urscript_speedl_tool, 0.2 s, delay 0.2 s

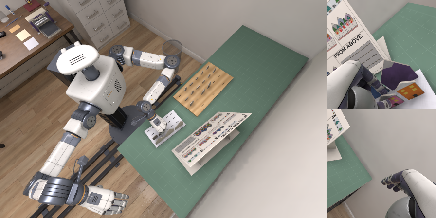R -258 713 -52, 0 100 0, 95 0 -32, 96, tips 15 -12 123, 21 106 124, 4 106 125, -13 107 122, -28 104 102. L -96 1011 277, 9 99 -7, -70 11 70, 1, tips 16 -36 125, 17 -58 126, 6 -45 64, -10 -42 58, -22 -41 52. Base. Camera 1877, -7 92 39, 100 8 0

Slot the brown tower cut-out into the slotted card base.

speedl(in_tool([0.000, 0.000, 0.000, 0.00, 0.00, 0.00]), a=5) # right
rq_move(0) # right
set_thumb([0.000, 0.000, 0.000]) # right
set_index([0.000, 0.000, 0.000]) # right
set_middle([0.000, 0.000, 0.000]) # right
set_ring([0.000, 0.000, 0.000]) # right
set_little([0.000, 0.000, 0.000]) # right
speedl(in_tool([-0.042, -0.018, -0.156, 0.00, 0.00, 0.00]), a=5) # left
rq_move(246) # left
set_thumb([0.000, 0.000, 0.000]) # left
set_index([0.000, 0.000, 0.000]) # left
set_middle([0.000, -0.004, 0.006]) # left
set_ring([0.000, 0.000, 0.000]) # left
set_little([0.000, -0.003, 0.012]) # left
set_base([0.000, 0.000, 0.00])
